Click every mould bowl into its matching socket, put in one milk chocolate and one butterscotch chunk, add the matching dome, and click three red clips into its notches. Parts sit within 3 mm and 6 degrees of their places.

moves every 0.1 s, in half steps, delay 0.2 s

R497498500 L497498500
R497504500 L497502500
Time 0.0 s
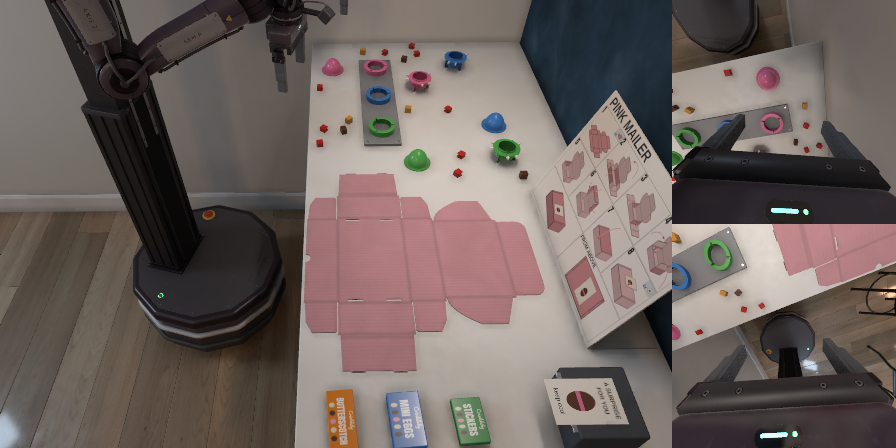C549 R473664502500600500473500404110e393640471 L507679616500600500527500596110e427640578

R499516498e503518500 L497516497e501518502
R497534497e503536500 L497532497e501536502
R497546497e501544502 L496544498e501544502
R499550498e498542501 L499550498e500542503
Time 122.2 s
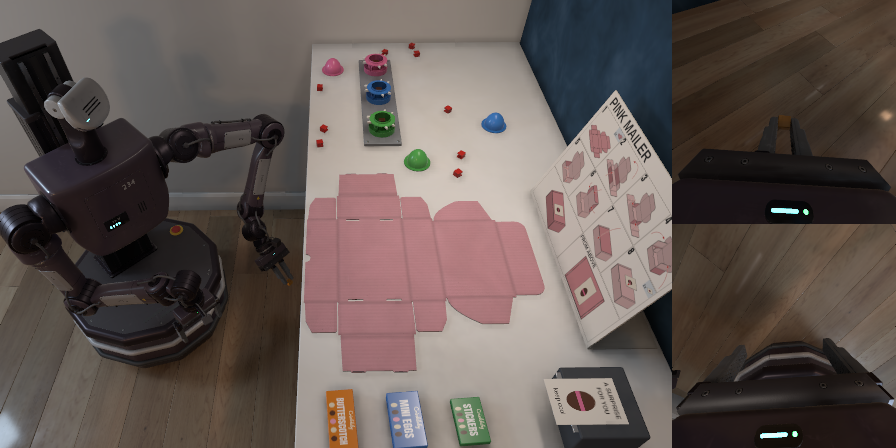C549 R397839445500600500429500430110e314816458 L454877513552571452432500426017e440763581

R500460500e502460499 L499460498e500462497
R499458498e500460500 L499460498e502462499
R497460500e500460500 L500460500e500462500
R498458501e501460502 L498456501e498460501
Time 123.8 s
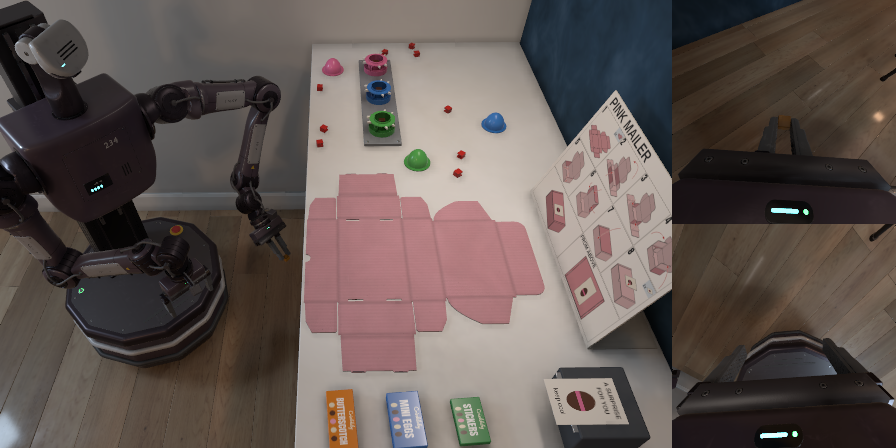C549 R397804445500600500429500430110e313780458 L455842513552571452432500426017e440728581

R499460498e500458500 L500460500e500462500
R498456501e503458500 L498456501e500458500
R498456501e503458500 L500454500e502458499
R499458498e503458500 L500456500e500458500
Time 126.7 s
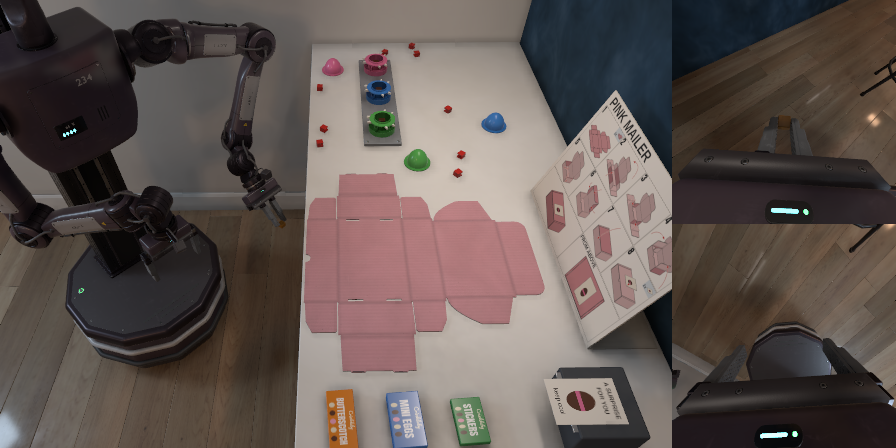C549 R397761445500600500429500430110e313737458 L454799513552571452432500426017e440685581

R497458500e502458499 L500456500e500458500
R497460500e502458499 L499458498e502460499
R497458500e503458500 L497458500e502460499
R497458500e503460500 L498458501e500460500
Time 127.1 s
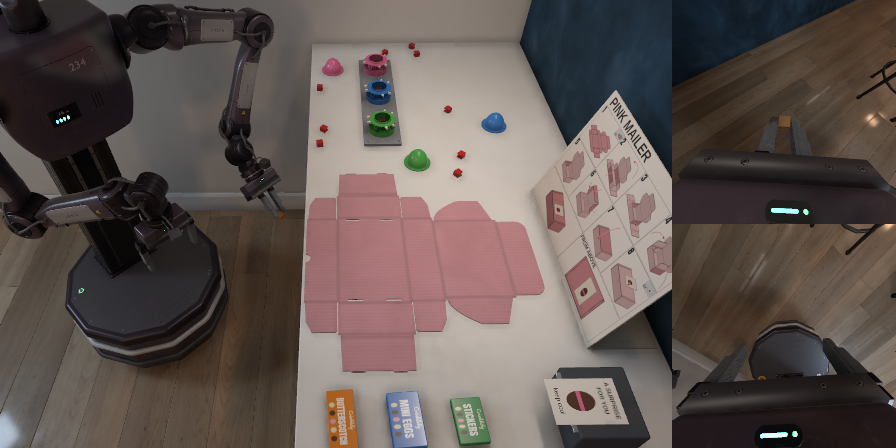C549 R397751445500600500429500430110e313727458 L455788512552571452432500426017e440675581

R498460501e503460500 L498458501e500460500
R498458501e503460500 L497458500e500460500
R497458500e502460499 L497458500e500460500
R497458500e502460499 L498458501e500460500
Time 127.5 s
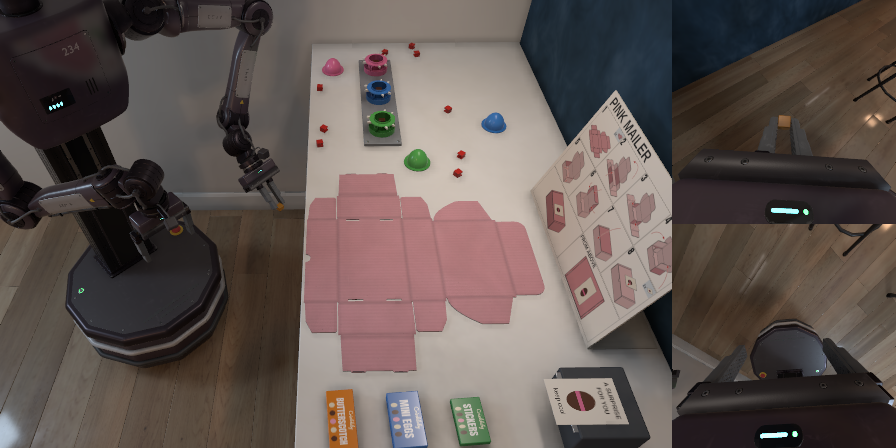C549 R397742445500600500429500430110e313718458 L455780513552571452432500426017e440666581

R497458500e503460500 L498458501e500460500
R498460501e503460500 L499458498e500460500
R497462500e502460499 L499460498e502462499
R497462500e502460499 L497460500e502462499
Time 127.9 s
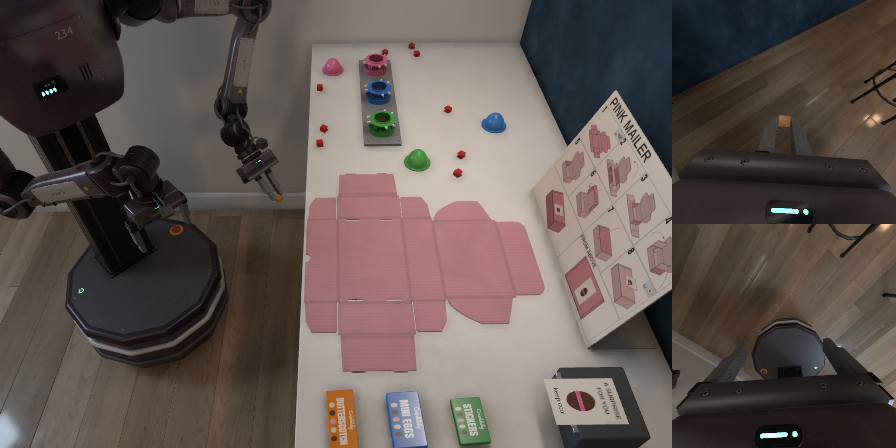C549 R397733445500600500429500430110e313710458 L455771513552571452432500426017e440657581

R497460500e503460500 L497460500e500462500
R497460500e503460500 L498460501e500462500
R497458500e504460499 L498456501e500458500
R498458501e504460499 L499456498e500458500
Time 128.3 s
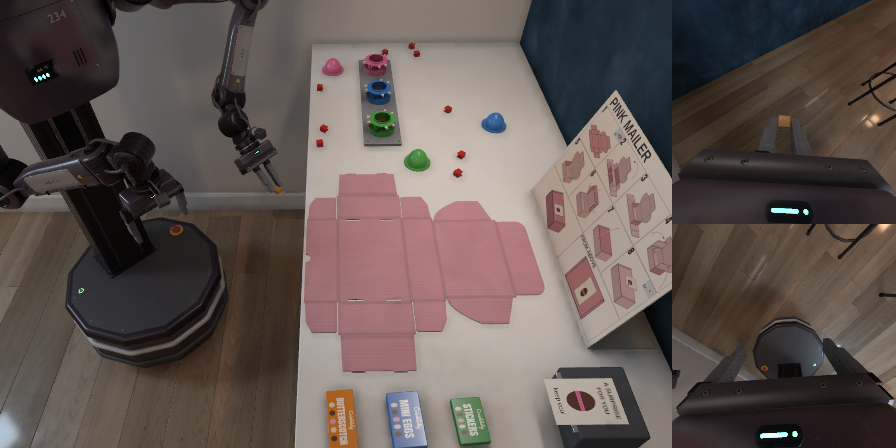C549 R397724445500600500429500430110e313701458 L454762512552571452432500426017e440648581

R498460501e503460500 L497460500e500462500
R497462500e503460500 L498462501e500464497
R497460500e503460500 L498458501e502460499
R497460500e502460499 L499458498e500460500
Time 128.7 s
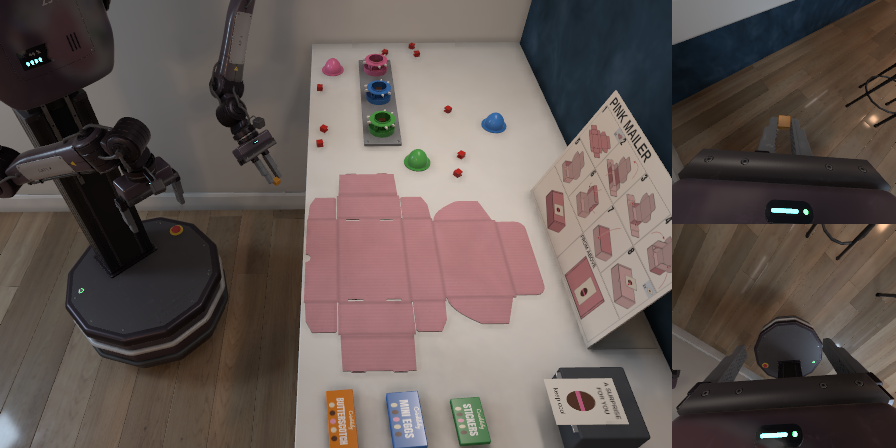C549 R397716445500600500429500430110e313692458 L454753513552571452432500426017e440640581

R497458500e502460499 L497460500e500462500
R497458500e503460500 L497460500e500462500
R499460498e503460500 L497458500e500460500
R497462500e503460500 L497460500e502460499
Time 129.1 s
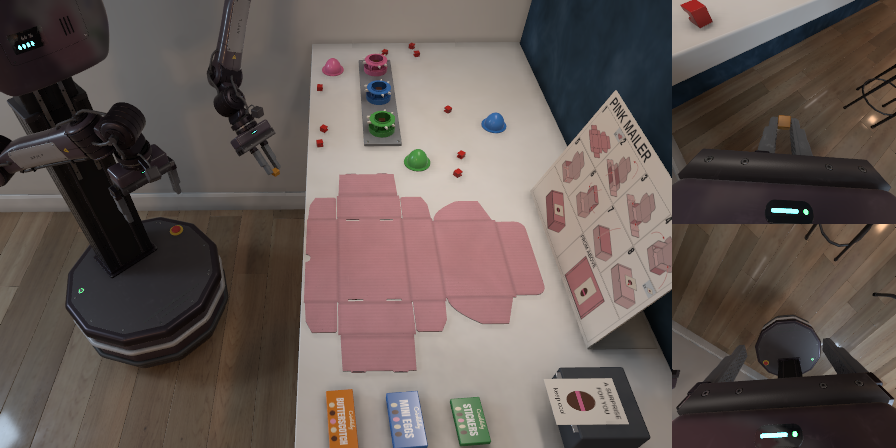C549 R397706445500600500429500430110e313683458 L455743512552571452432500426017e440631581

R497458500e502460499 L497458500e500460500
R497458500e502460499 L497458500e500460500
R497458500e503460500 L498458501e500458500
R497460500e503460500 L500458500e502460499
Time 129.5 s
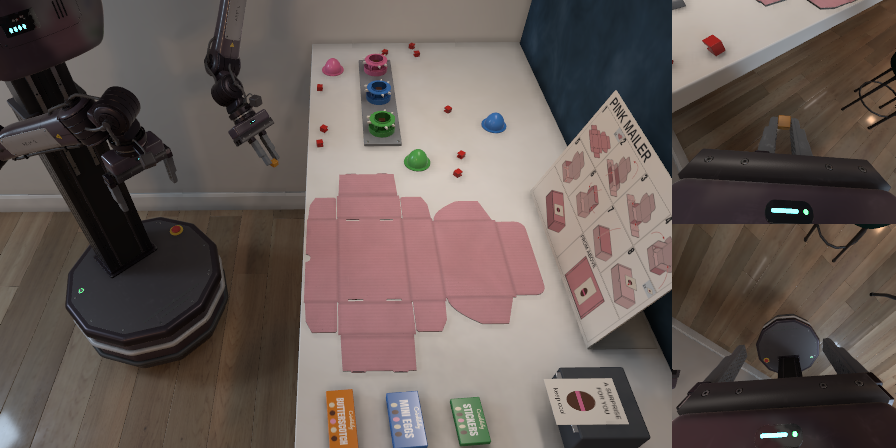C549 R397698445500600500429500430110e313674458 L454736512552571452432500426017e440622581

R498458501e504460499 L497458500e500460500
R497460500e502460499 L497460500e500462500
R497466500e500460500 L497466500e500466497
R497474500e497462500 L497472500e502472493
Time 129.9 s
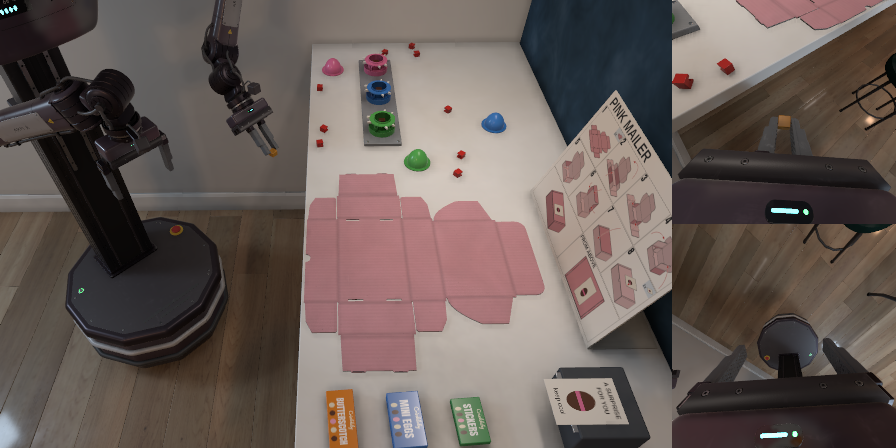C549 R397689445500600500429500430110e313666458 L455727512552571452432500426017e440613581

R497480500e500472500 L497478500e501478494
R497488500e503486500 L499486498
hold
hold
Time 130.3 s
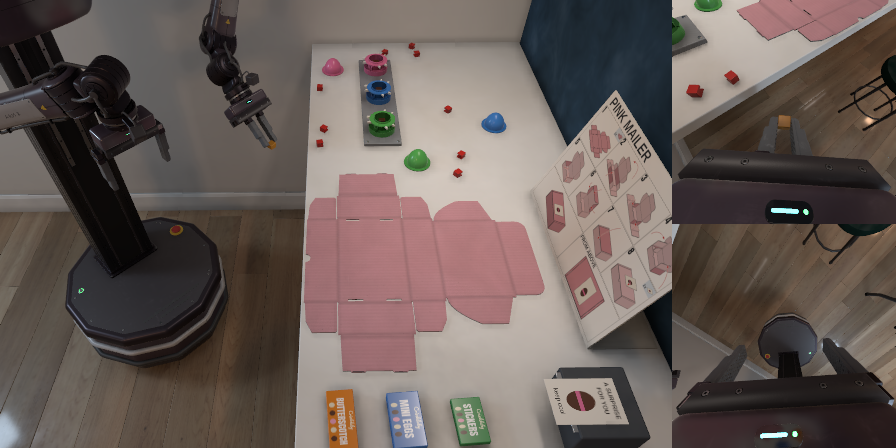C549 R397684445500600500429500430110e313660458 L455722512552571452432500426017e440609580

hold
L498496501
L500492503497492503500
L501488504491482508500
L505474509479464518500
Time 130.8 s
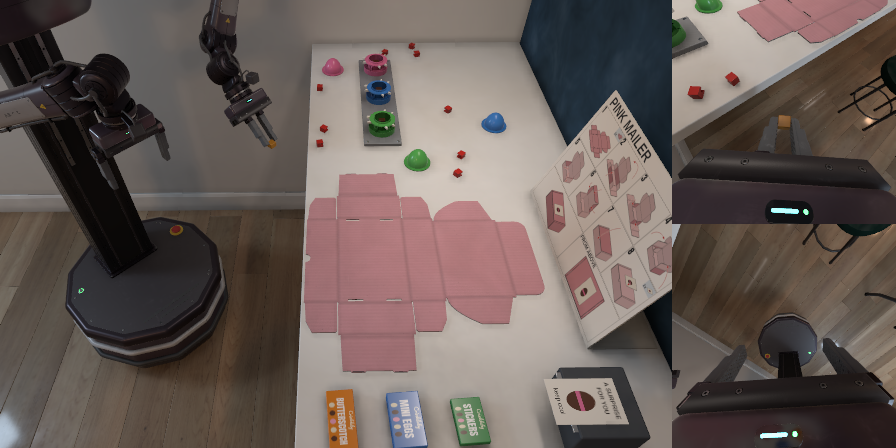C549 R397684445500600500429500430110e313660458 L455721513552571452433499426017e440608581

L513460515468446527500
L522452523462434529500
L528448531458430530500
L536452537455428530500
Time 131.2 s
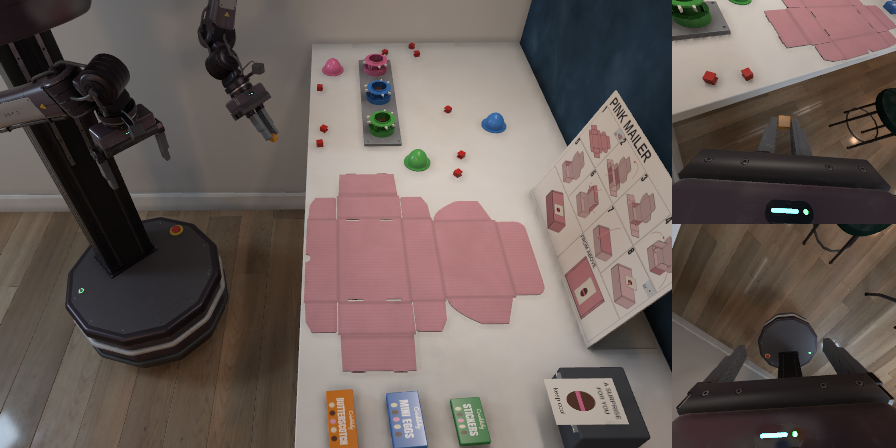C549 R397684445500600500429500430110e313660458 L458715515556571457462476411017e439602585

L542458541456428529500
L543472542454428526500
L543484542452428524500
L543494545452428524500
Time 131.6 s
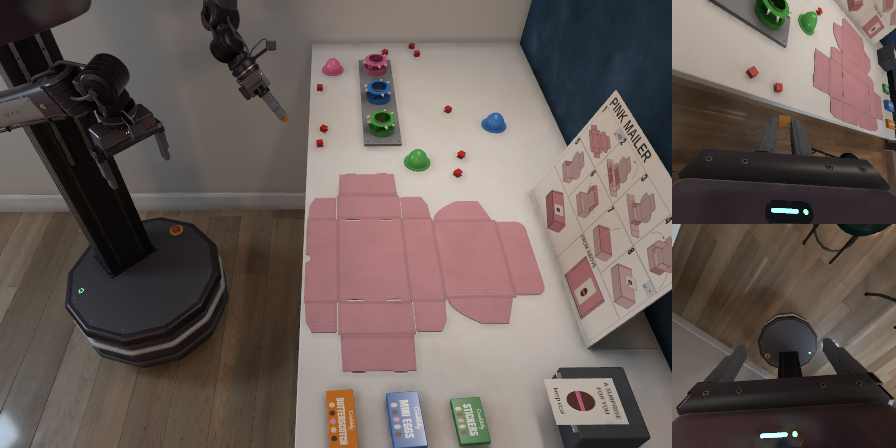C549 R397684445500600500429500430110e313660458 L467705525562570466526441424017e437593590

L543496545451428523500
L543498545449428520500
L542498543449428517500
L542498543449428517500
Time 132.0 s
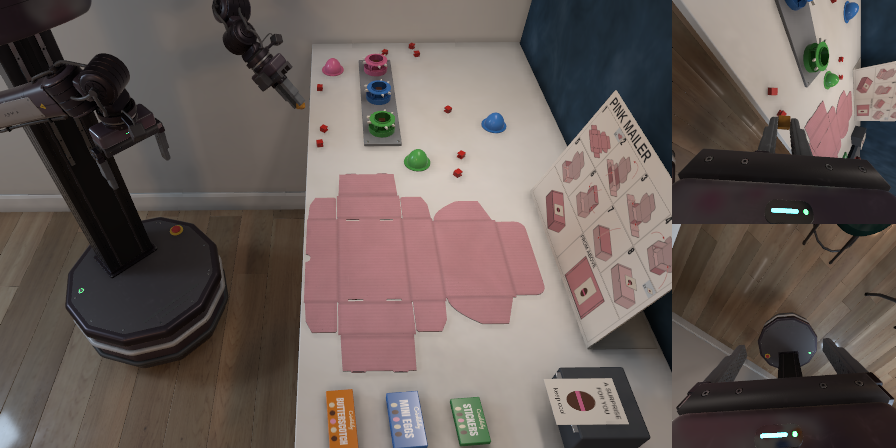C549 R397684445500600500429500430110e313660458 L476705533566571474563430467017e436589591

L542496543449428517500
L542498543449428514500
L542498543446428511500
L539500543445428509500
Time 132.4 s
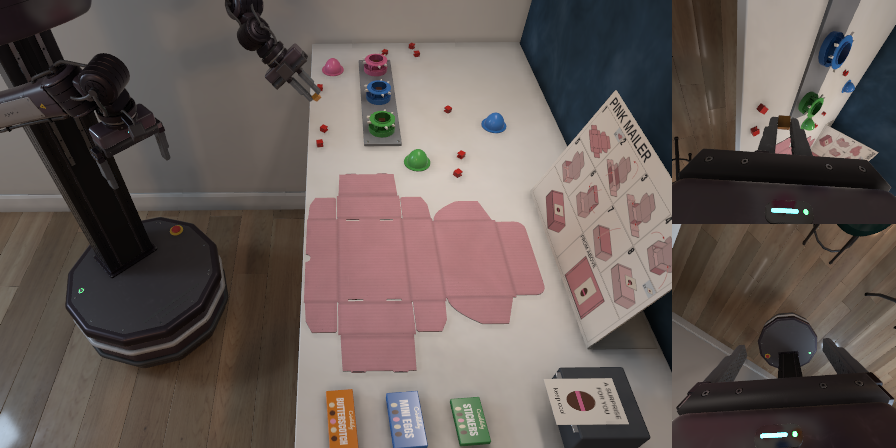C549 R397684445500600500429500430110e313660458 L486705543569571483572438533017e436587592

L537504542447428508500
L532512536447428505500
L523520528447430505500
L514524520453438503500
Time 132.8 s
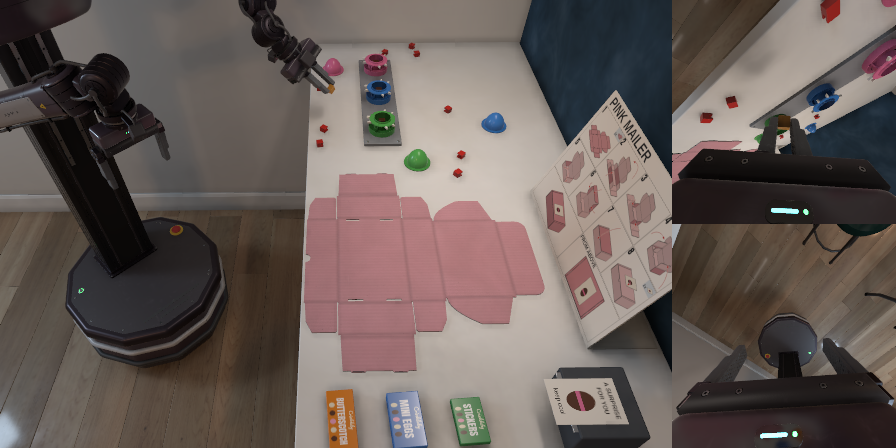C549 R397684445500600500429500430110e313660458 L496706552570571493542467585017e436588591

L509524514463448500500
L502526506479470500500
L498526501490488501500
L496520501
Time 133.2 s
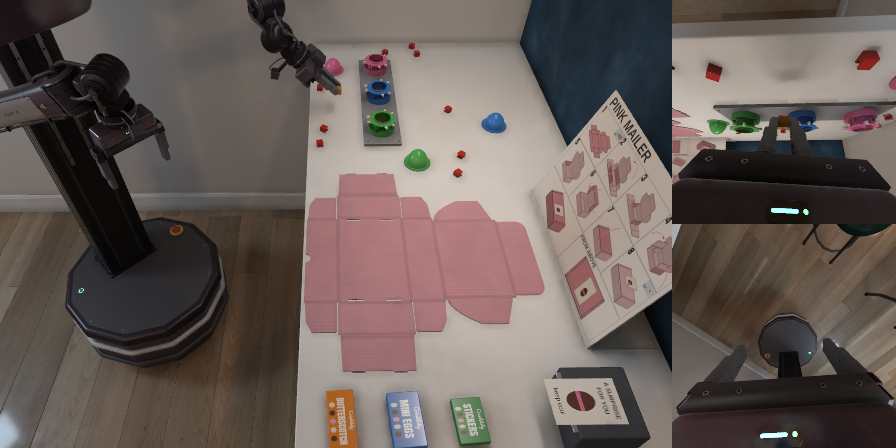C549 R397684445500600500429500430110e313660458 L499712556571571500502498600017e438593589

L496516501
L497520500
L497524500e510522484
L496526498e512522480
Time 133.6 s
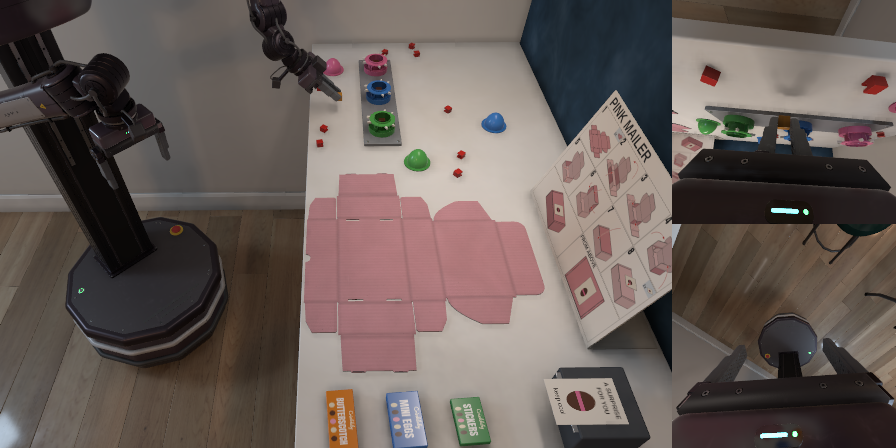C549 R397684445500600500429500430110e313660458 L499717556571571501499500600017e439597587

L500522497
L496520501
L496514501
hold
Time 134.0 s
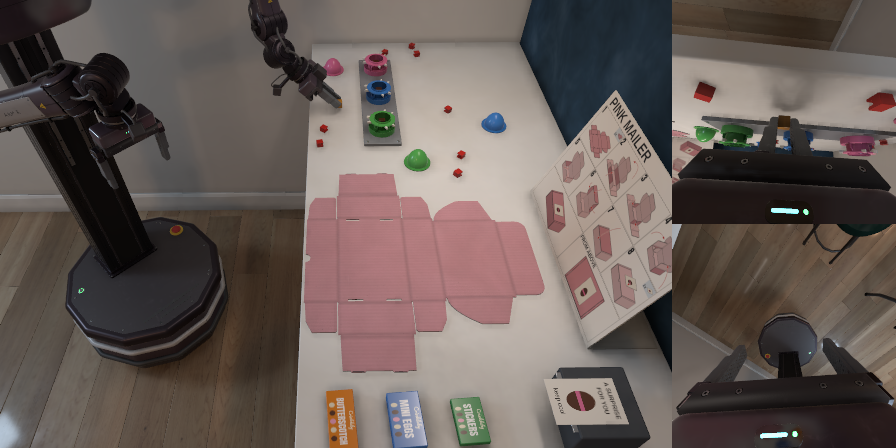C549 R397684445500600500429500430110e313660458 L499723556571571500499500600017e440601584

L497498500500500500519
hold
hold
hold
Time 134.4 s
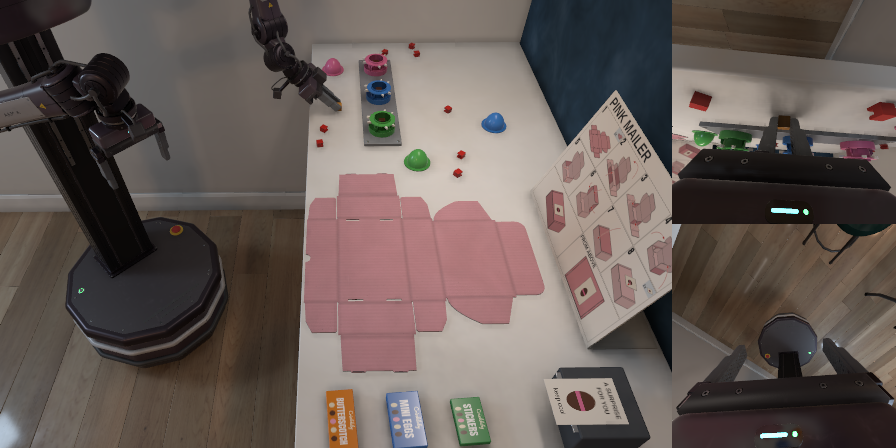C549 R397684445500600500429500430110e313660458 L499724556571571501499500600017e441602583

hold
L497498500
hold
hold
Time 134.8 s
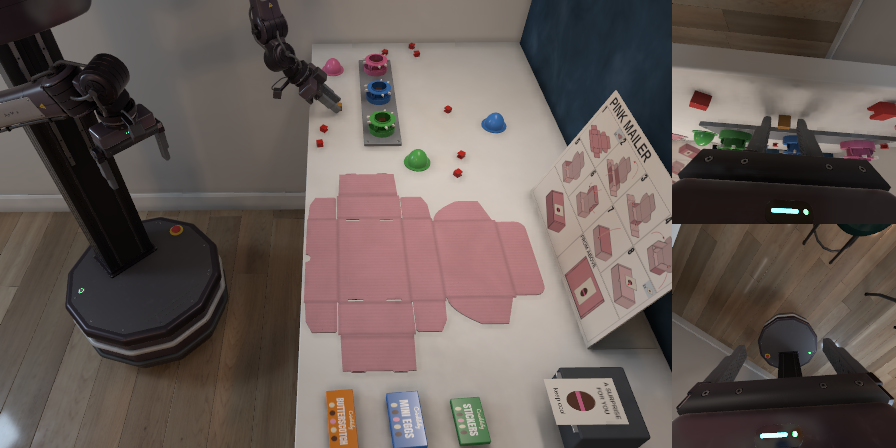C549 R397684445500600500429500430110e313660458 L499724556571571501499500600036e441602583

L497486500
L497472500501500502500
L499458498501500510500
L497456500499500524500
L496474501499500540500
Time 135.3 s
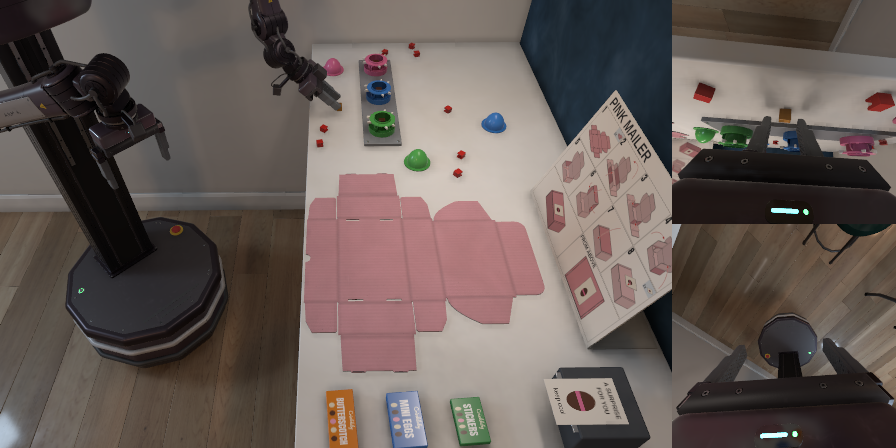C549 R397684445500600500429500430110e313660458 L499718556566575501499500600036e440597586

L494496499499500555500
L494508502500500562500
L493510501500500565500
L493508501500500560500
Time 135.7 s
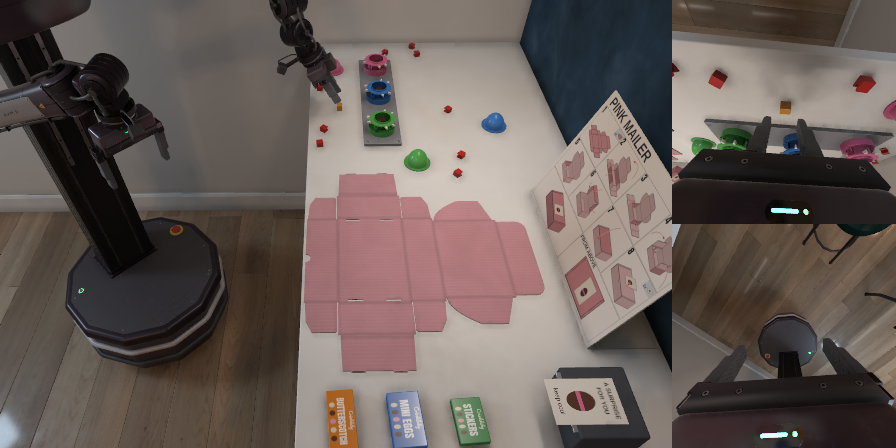C549 R397684445500600500429500430110e313660458 L498717556531595500500500600036e439592587

L492506499499498548500
L490504498499498530500
L493500498500500513500
L496498501501500504500
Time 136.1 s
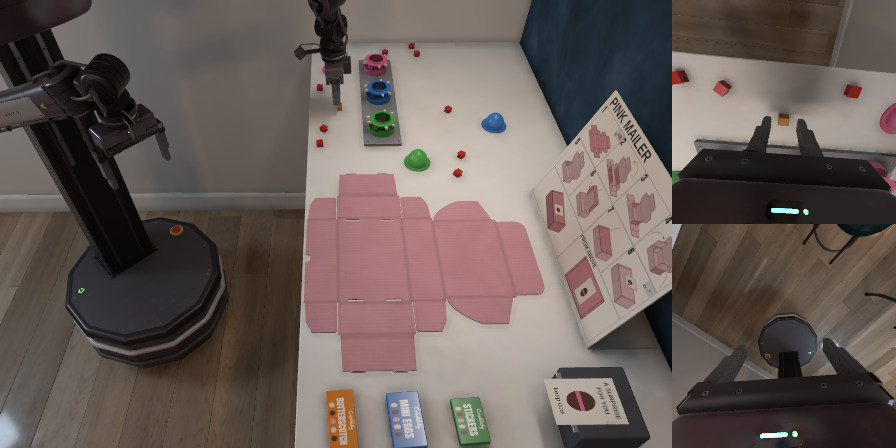C549 R397684445500600500429500430110e312660458 L498719556502600500499500600036e444599579

hold
hold
hold
hold
L498500501500502500500
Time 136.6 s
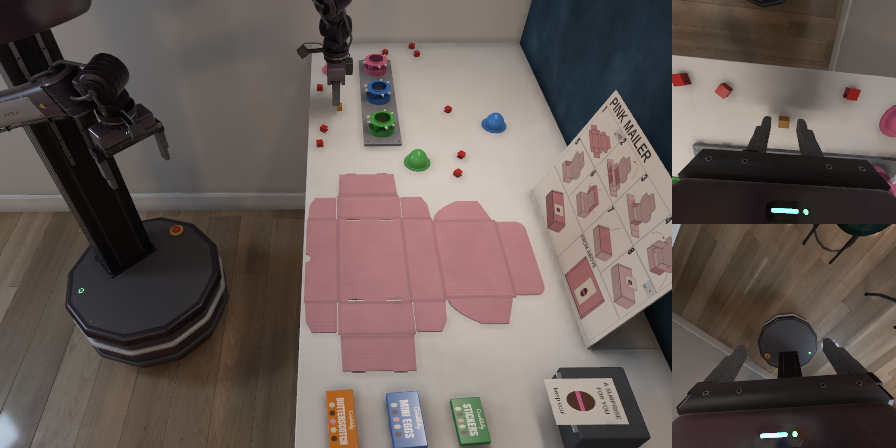C549 R397684445500600500429500430110e312660458 L497719556500600500499500600036e445599578

L497504503
L497512503
L496518501
L497516500
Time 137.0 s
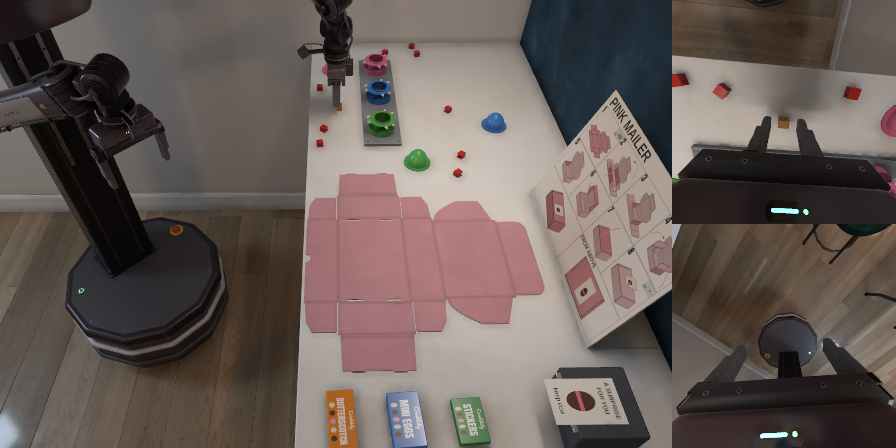C549 R397684445500600500429500430110e312660458 L497721556500600500499500600036e445600577

L497508500
L497502500
L497500500
hold
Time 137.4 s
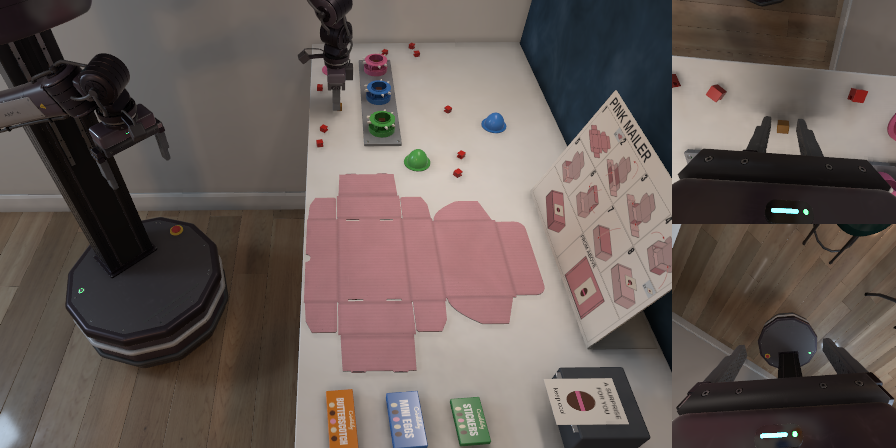C549 R397684445500600500429500430110e312660458 L497723556500600500499500600036e446602576

hold
L497498500500500500479
hold
hold
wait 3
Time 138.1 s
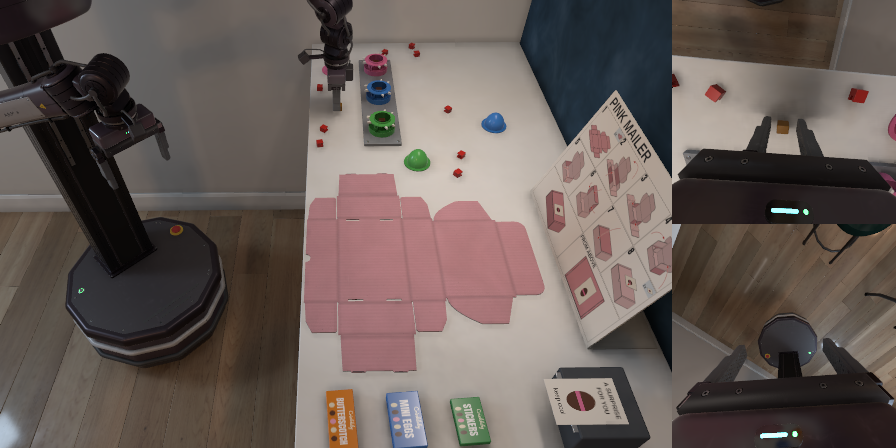C549 R397684445500600500429500430110e312660458 L497724556500600500499500600029e446602575

L497496500
L497490500
L497480500
L496458501
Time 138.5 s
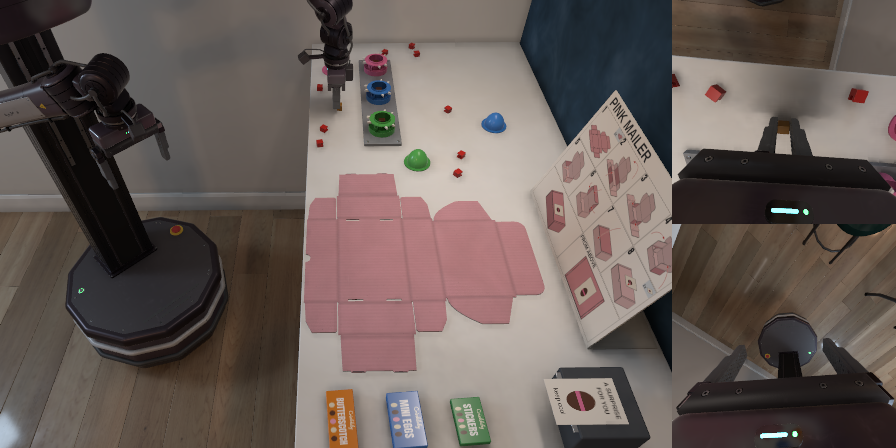C549 R397684445500600500429500430110e312660458 L497723556500600500499500600017e446602576

L497438500
L497428500
L497432500
L497452503
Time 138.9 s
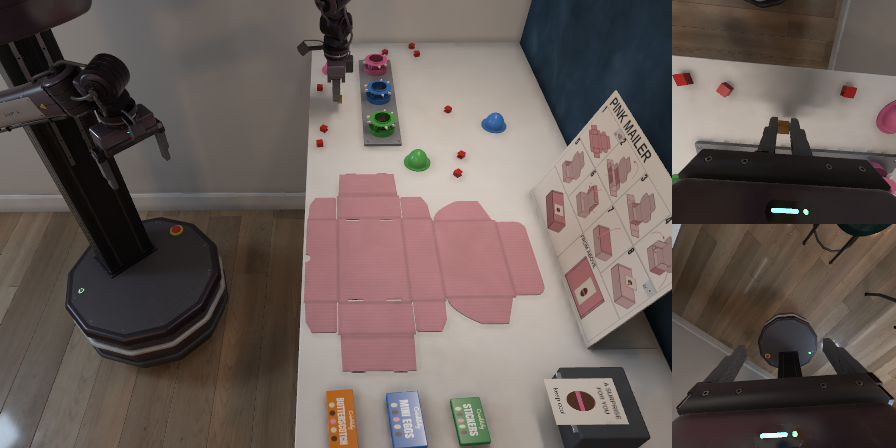C549 R397684445500600500429500430110e312660458 L497713556500600500499500600017e444595581

L497474500
L497490500
hold
hold
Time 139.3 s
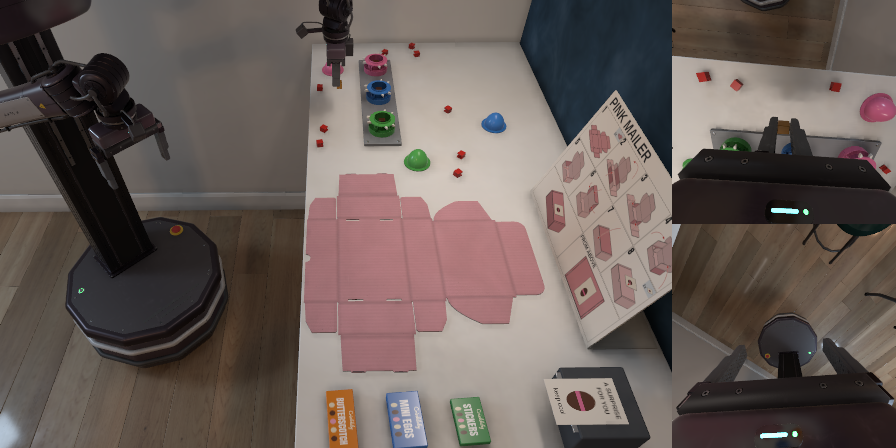C549 R397684445500600500429500430110e313660458 L497705556500600500499500600017e442592584

hold
B501501500
B501504499
L497498500 B502509496
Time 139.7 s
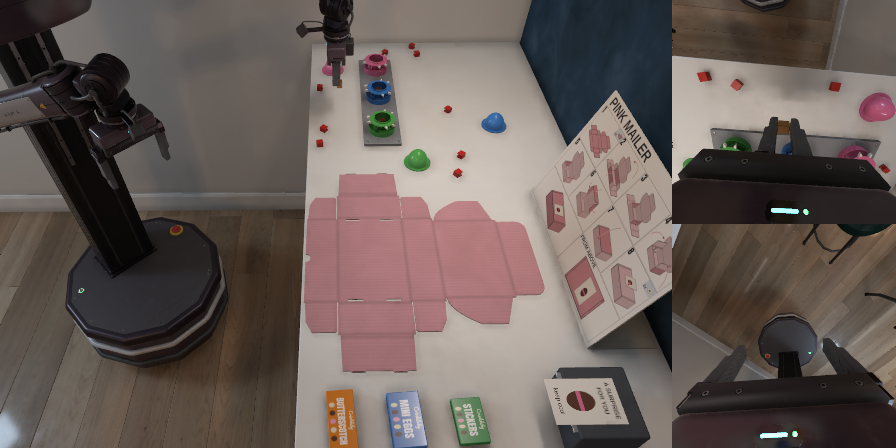C549 R397684445500600500429500430110e313660458 L498705556500600500499500600017e442592584

B504516494
B506523492
B508529489
B510535487
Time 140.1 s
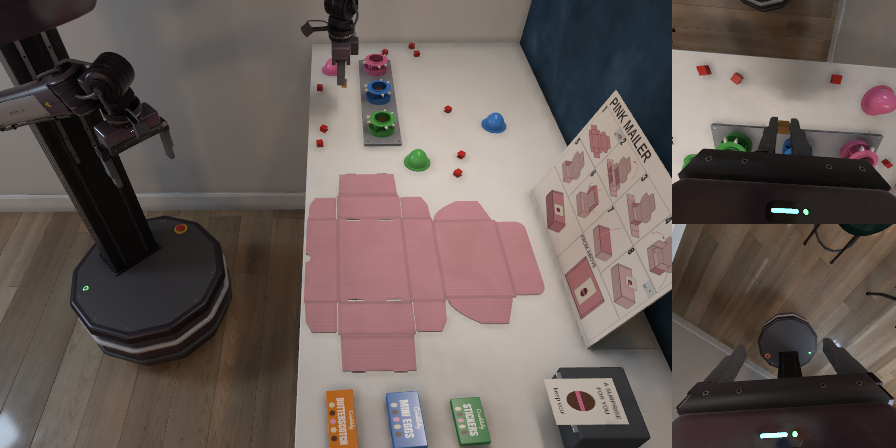C549 R401684447500600500428500431110e318660462 L503704557500600500501500600017e449593585

B511540485
B512544483
B513547482
B513550481
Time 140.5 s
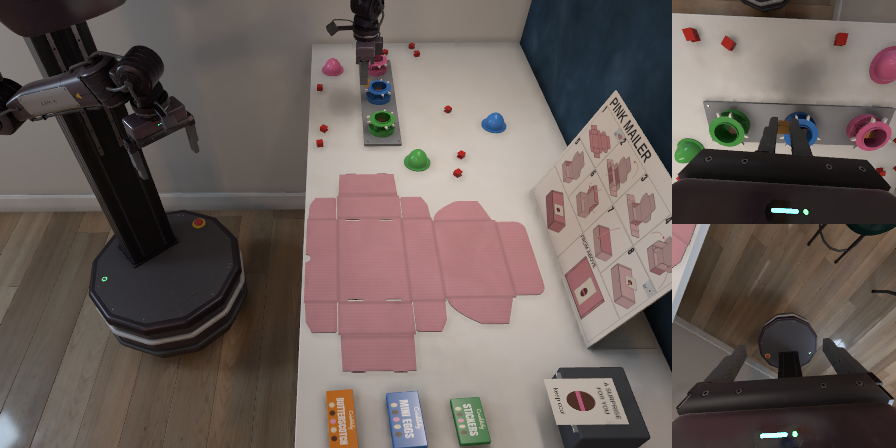C549 R415684453500600500425500434110e331660471 L521705558500600500506500600017e468593588

B514552480
B515554480
B515555480
B515554479
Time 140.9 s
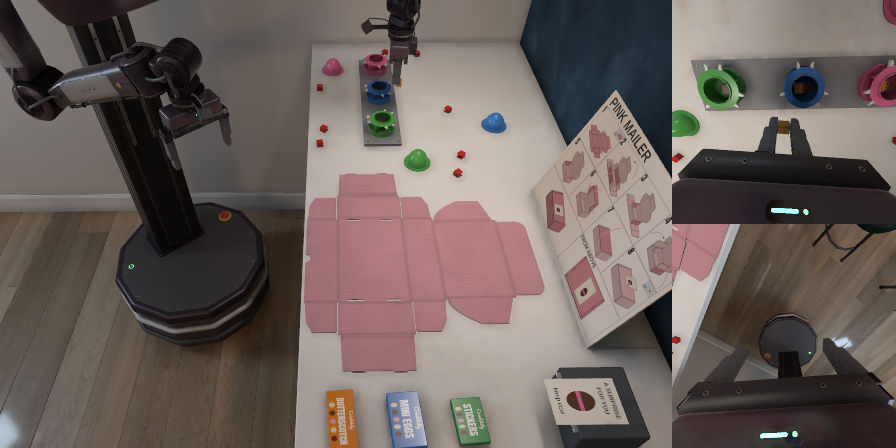C549 R432684460500600500421500439110e349660483 L544705558500600500512500599017e493593591

B515553480
B514551481
B513548482
B512544483
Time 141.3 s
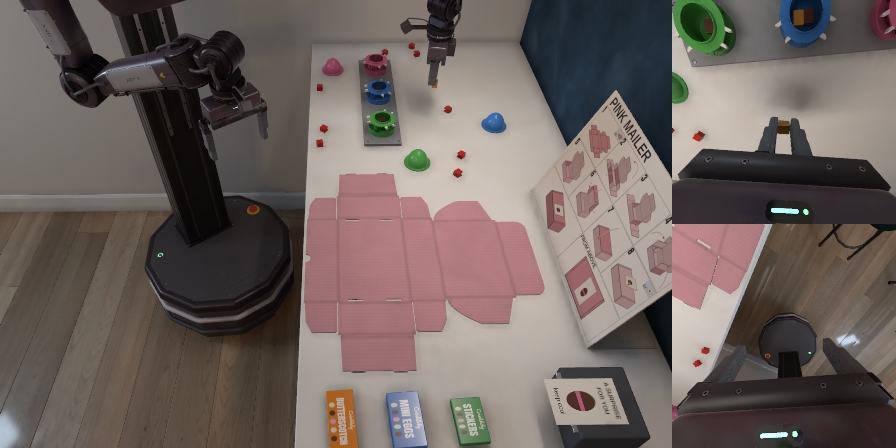C549 R450684465500600500417500444110e369660493 L569705556500600500518500598017e519592593

B511540484
B509535486
B508530489
B506524491
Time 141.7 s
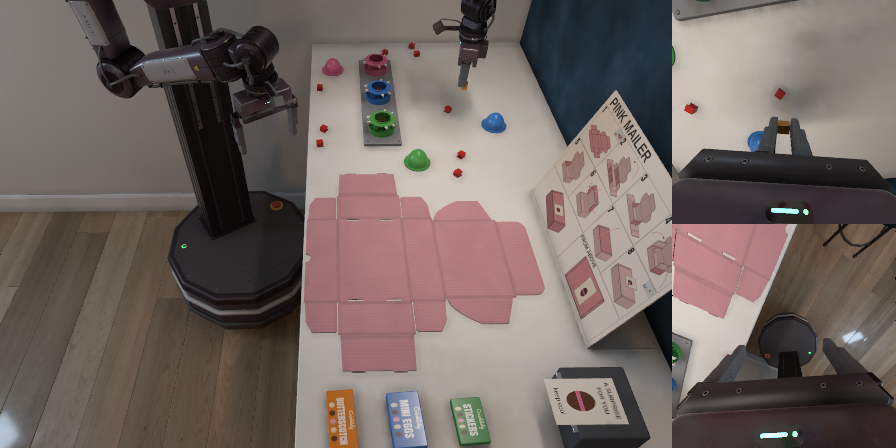C549 R464684469500600500415500448110e384660501 L587705554499600500523500597017e539592593

R496498501 B505518493
B503512496
hold
hold
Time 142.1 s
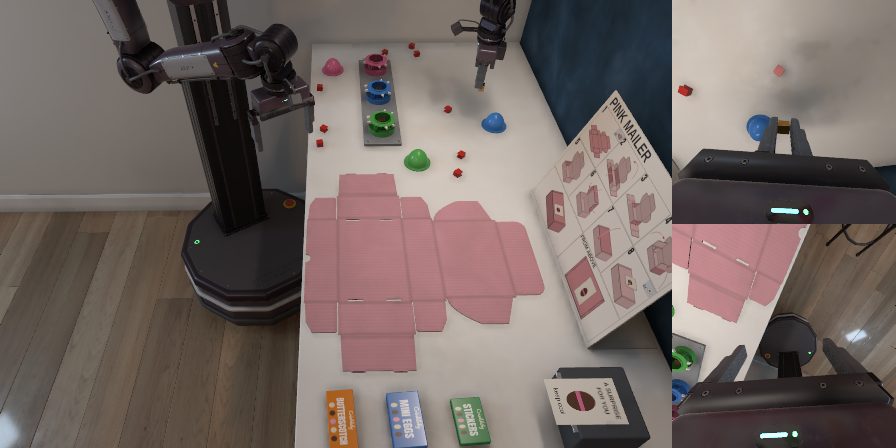C549 R471684470500600500414500450110e391660504 L596705553499600500525500597017e549592593

hold
hold
hold
hold
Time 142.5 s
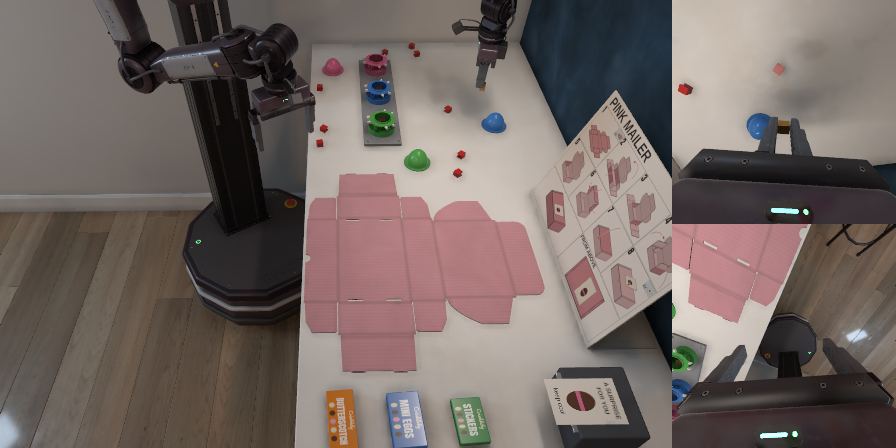C549 R470684470500600500414500450110e391660504 L595704552500600500525500597017e549592593

L492498499500504500500
L478496495500510500500
L454496486500524500500
L428496477500538500500
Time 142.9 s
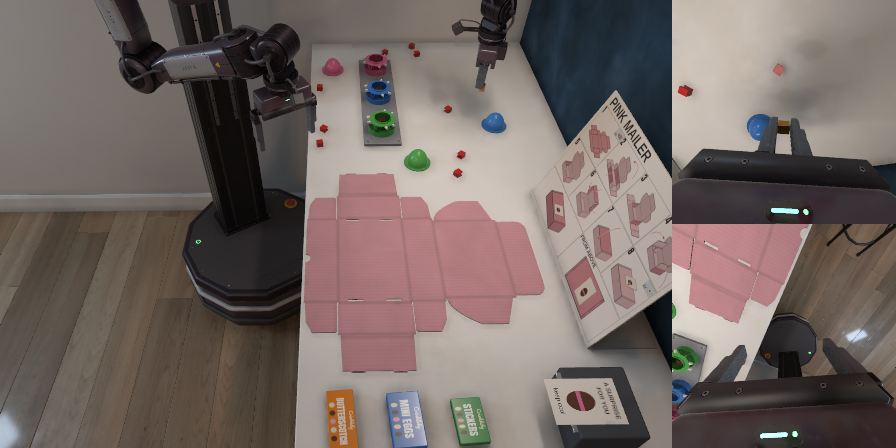C549 R471684470500600500414500450110e392660504 L593705552499600500528500596017e548592594

L405498470500550500500
L394498466499560498500
L388498463499564498500
L385498463500562500500
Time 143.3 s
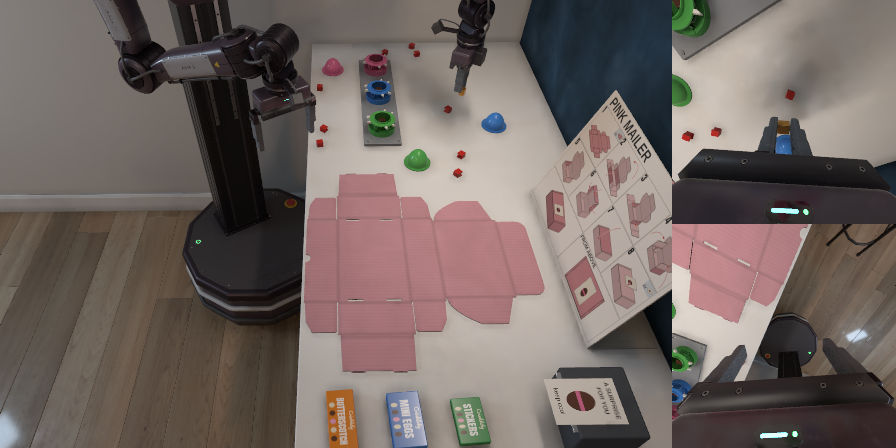C549 R470684470500600500414500450110e392660504 L572704545500600500566500575017e547589598

L385498463501562502500
L388498463500564500500
L388498463500562500500
L392500465498558501500
